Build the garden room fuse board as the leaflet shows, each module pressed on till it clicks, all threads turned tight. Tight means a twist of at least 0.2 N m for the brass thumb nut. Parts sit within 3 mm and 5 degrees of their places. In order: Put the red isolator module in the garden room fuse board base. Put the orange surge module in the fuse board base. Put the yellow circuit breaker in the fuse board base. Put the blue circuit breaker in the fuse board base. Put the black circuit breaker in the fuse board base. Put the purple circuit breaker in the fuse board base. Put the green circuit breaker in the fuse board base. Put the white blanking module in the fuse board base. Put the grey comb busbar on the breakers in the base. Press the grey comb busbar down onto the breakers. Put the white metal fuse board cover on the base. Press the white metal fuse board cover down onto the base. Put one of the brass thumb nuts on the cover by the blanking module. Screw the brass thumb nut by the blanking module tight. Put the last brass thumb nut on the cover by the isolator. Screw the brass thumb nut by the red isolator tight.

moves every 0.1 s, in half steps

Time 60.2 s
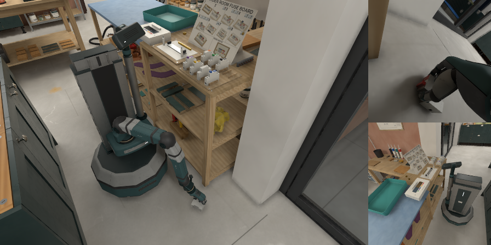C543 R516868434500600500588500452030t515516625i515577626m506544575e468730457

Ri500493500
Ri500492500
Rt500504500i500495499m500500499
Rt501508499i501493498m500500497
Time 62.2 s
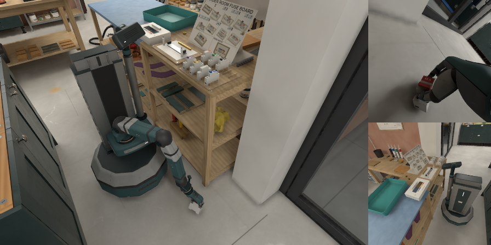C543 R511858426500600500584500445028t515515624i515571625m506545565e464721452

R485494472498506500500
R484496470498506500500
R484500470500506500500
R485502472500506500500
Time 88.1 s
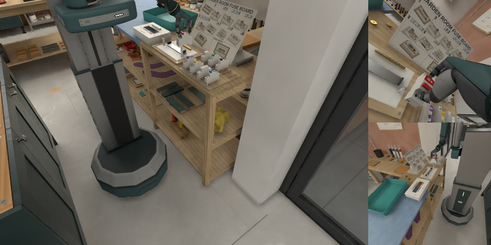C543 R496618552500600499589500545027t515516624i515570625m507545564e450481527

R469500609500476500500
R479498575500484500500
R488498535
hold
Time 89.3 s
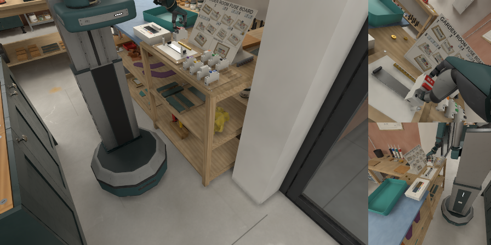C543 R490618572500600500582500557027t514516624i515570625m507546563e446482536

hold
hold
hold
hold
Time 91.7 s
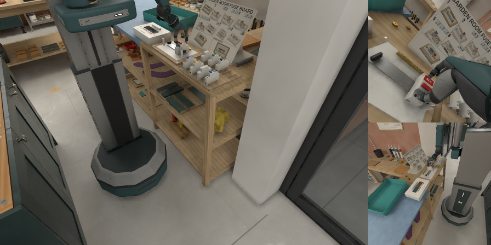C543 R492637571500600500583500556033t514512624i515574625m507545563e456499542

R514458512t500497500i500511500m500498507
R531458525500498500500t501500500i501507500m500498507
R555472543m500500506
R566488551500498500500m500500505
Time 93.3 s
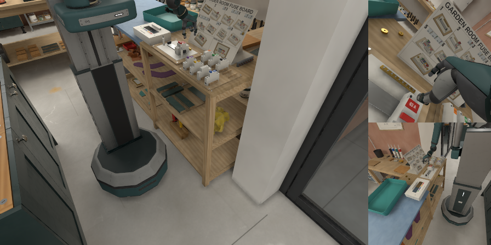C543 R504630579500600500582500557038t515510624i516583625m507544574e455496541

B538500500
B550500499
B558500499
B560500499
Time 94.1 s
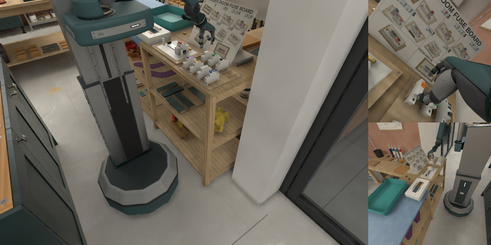C543 R527631546500600500583500556038t515510624i516583625m507544574e477496508

hold
hold
hold
hold
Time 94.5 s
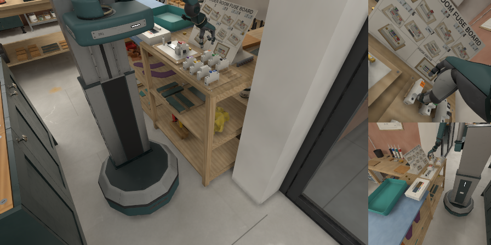C543 R528631545500600500583500556038t515510624i516583625m507544574e478496507

hold
hold
hold
R500526500
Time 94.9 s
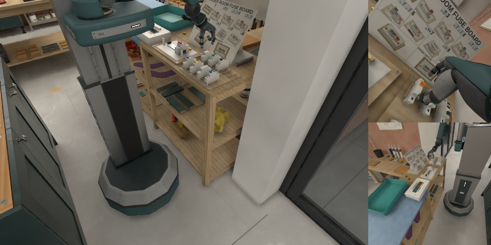C543 R528631545500600500583500556038t515510624i516583625m507544574e478496507

R502550498t500505500i500495500
R502556500
R502544500
R498526500t500504500i500495500
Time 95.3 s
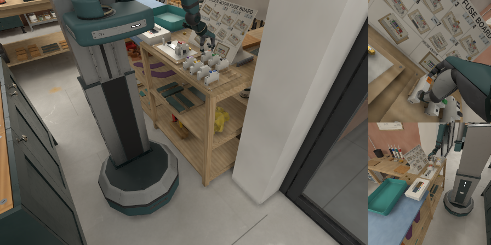C543 R528641545500600500583500556031t515515624i516578626m507544574e482505509

Rt500504500i500495500
Ri500495500
R500500498t500504500i500498500
Rt500502500i500497500
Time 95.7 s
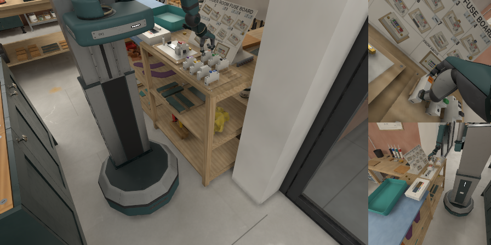C543 R528642545500600500583500556027t515517624i516575626m507544574e482506509

Rt500508499i500491498m500500498
Rt501513498i501485497m500500497
Rt501515497i502484496
Rt501516497i502484497m500500497
R502498498t501516497m500500497
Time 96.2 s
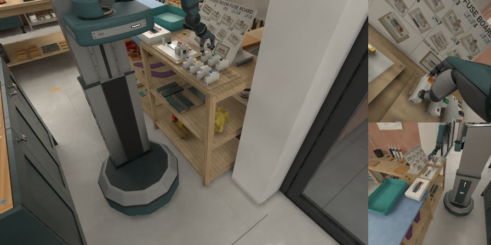C543 R528642545500600500583500556025t515519624i516573625m507544570e482506509

Rm500500497
Rm500500497
hold
Rm500500497
R500494500
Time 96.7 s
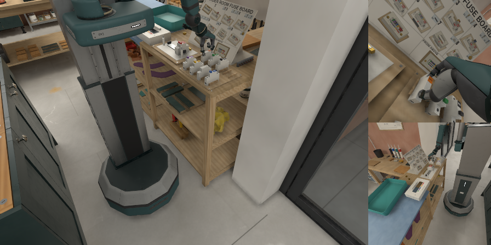C543 R528642545500600500583500556025t515519624i515573625m507544567e482506509

R500482500m500500497
R498456500
R500420500
R491400496m500501499
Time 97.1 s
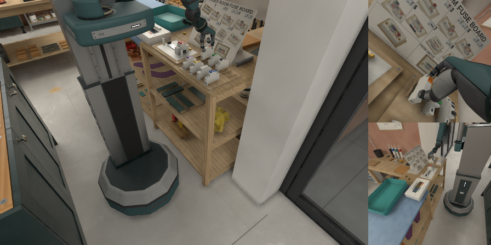C543 R528633545500600500583500556025t515519624i515573625m507544564e479499507

R475404486500498500500
R451430474
R424466461498496500500
R426492463
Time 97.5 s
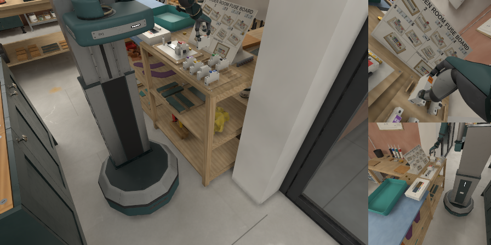C543 R521619541501600500582499557026t515519624i515573625m507545563e471484502

R458500479
hold
R500500500
hold
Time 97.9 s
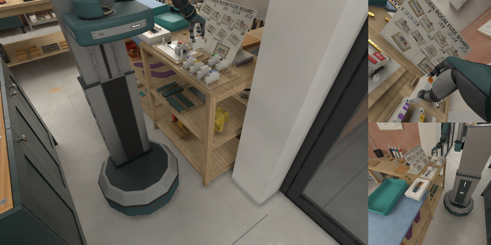C543 R514619538500600500581500558026t515519624i515573625m507545563e470482502

B497500500
B486500500
B471500500
B457500500
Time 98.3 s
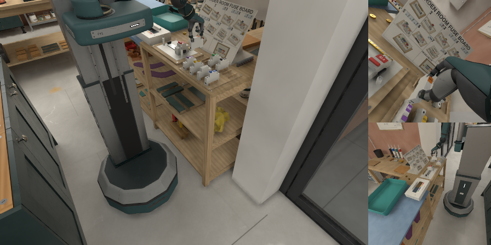C543 R512619540500600500581500558026t515519624i515573625m507545563e467482506

B447500500
B440500500
B438500500
B440500500
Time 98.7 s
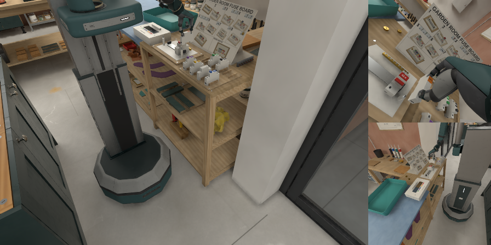C543 R499619558500600500581500558026t515519624i515573625m507545563e453482526

B447500500
B457500500
B471500500
B486500500
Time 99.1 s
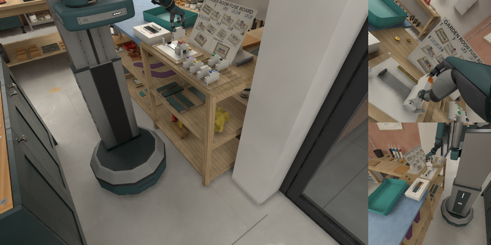C543 R486619577500600499581500558026t515519624i515573625m507545563e443482541

hold
hold
hold
R496500503500500500500
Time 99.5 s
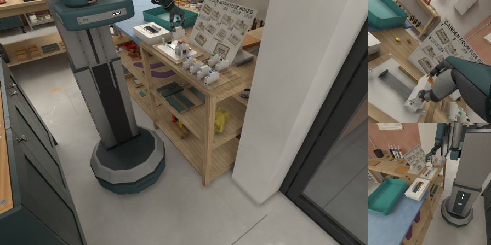C543 R486619577500600500581500558026t515519624i515573625m507545563e443482541

hold
hold
hold
hold
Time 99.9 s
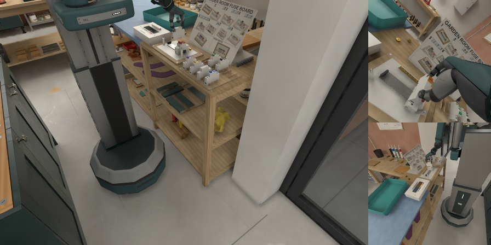C543 R486619577500600500581500558026t515519624i515573625m507545563e443482541

hold
R502524498
R504550497502502500500
R505558495
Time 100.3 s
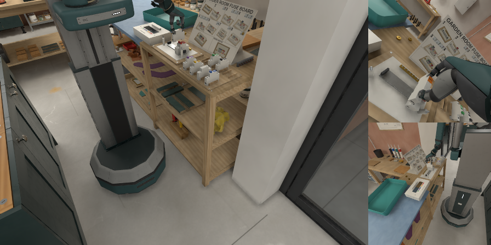C543 R486624577500600500582500558026t515519624i515573625m507545563e445486543

R505548495500502500500
R501540494500502500500
R499536496
R500534498
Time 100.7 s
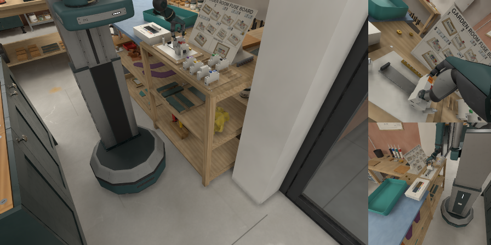C543 R487632576500600500582500557026t515519624i515573625m507545563e450494546

R502532500
R500526500
R498522500
R498520500
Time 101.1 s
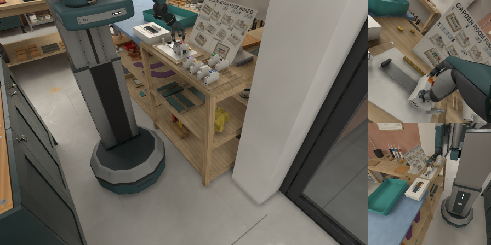C543 R487638576500600500582500557025t515519624i515573625m507545563e452499547

R500522498
R500520498
hold
hold
R500506498t501508499i501492499
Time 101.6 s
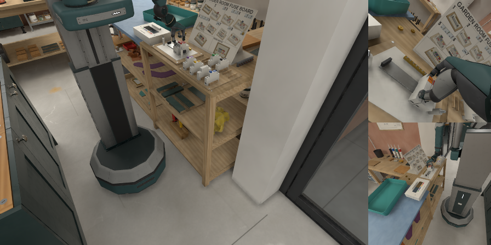C543 R487640576500600501582499557026t515518624i515573625m507545563e453500548

R500500498t500499500i500499500
R500498498t500498500i500502500
R498494498t500496500i500504500
R498482498t500493500i500509500m500499503
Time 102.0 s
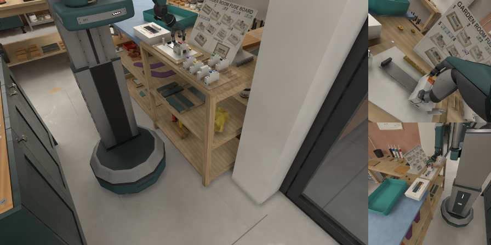C543 R487639576500600500582500557029t516516624i515575625m507545563e452500547

R497470496t500494500i500509500m500500506
R484460489t500497500i500506500m500498507
R465458476i500502500m500500506
R444472461m500500505
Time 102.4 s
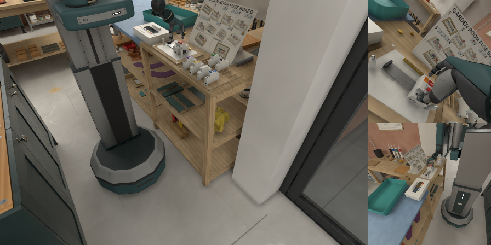C543 R485633574500600500582500557038t515511624i515583625m507543569e449493545

R432490451
R453500466m500500503
R481500487
hold
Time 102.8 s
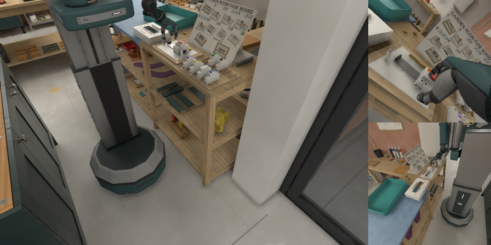C543 R475630567500600500582500557038t516511624i515583625m507543574e448490544

hold
hold
hold
B503500500
B512500500
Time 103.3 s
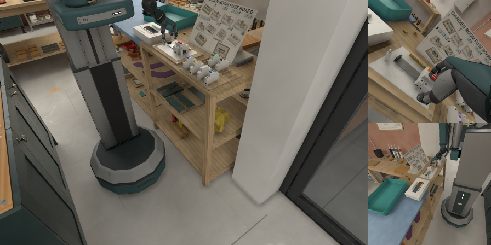C543 R475630567500600500582500557038t516511624i515583625m507543574e448490544

B525500500
B538500500
B549500500
B558500500
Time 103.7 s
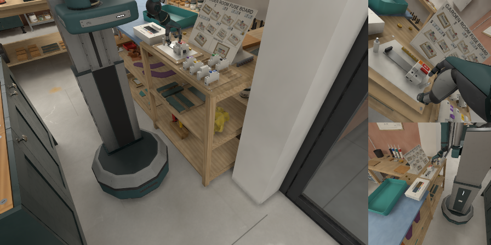C543 R483630555500600500582500557038t516511624i515583625m507543574e456490532

B563500500
B566500500
B566500500
B564500500
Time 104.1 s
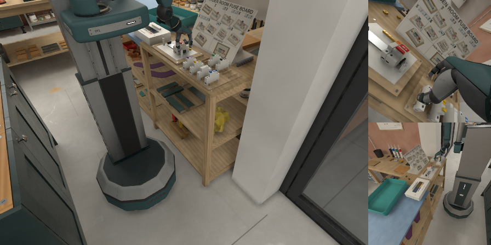C543 R496630536500600500582500557038t516511624i515583625m507543574e471490510

B558500500
B548500500
B537500500
B525500500
